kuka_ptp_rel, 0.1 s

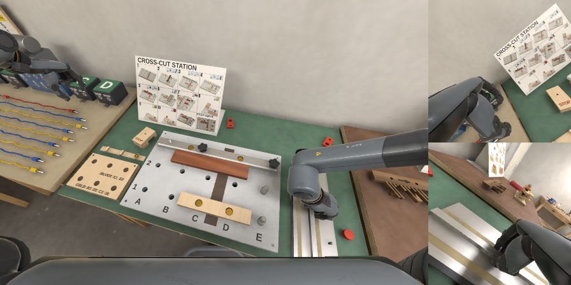R joints 80 78 -121 124 -118 83 -2, 297 -346 22, 4 -4 -100, -26 -96 3, 10, tips 17 33 123, 25 59 124, 6 59 124, -14 59 121. L joints 54 92 -54 85 106 -52 -12, 620 501 264, 0 -1 -100, -96 27 0, 28, tips 17 -16 123, 26 -77 125, 6 -44 75, -13 -40 66. Torso joints 697. Base. Head 0 53. Camera 125 1 624, 60 0 -80, 0 -100 0

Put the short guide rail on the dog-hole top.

R: PTP_REL {A1 0.35, A2 0.32, A3 0.08, A4 0.41, A5 0.20, A6 0.33, A7 -0.09}
R: GRIP(0.0)
L: PTP_REL {A1 -0.05, A2 0.05, A3 0.02, A4 -0.01, A5 0.10, A6 0.03, A7 -0.09}
